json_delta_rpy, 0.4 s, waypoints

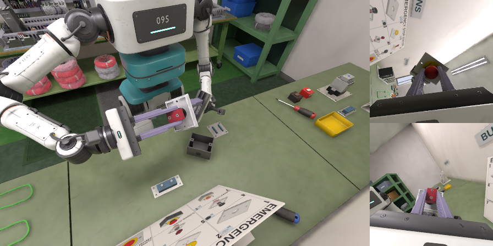R 441 -140 300, 19 98 4, 73 -11 -67, 30. L 415 -86 262, 38 -76 53, -14 52 84, 41. Base. Camera 709 -307 638, -52 39 -76, 57 82 3

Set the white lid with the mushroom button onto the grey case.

{"right": {"position": {"x": -1.6, "y": 1.1, "z": -2.0}, "rotation": {"roll": 0.0, "pitch": 0.1, "yaw": -0.5}, "grip": 0.36}, "left": {"position": {"x": -1.4, "y": 0.5, "z": -0.6}, "rotation": {"roll": 0.0, "pitch": -0.4, "yaw": 0.1}, "grip": 0.23}, "base": {"forward": 0.5, "left": -0.1, "turn_left": 0.0}}
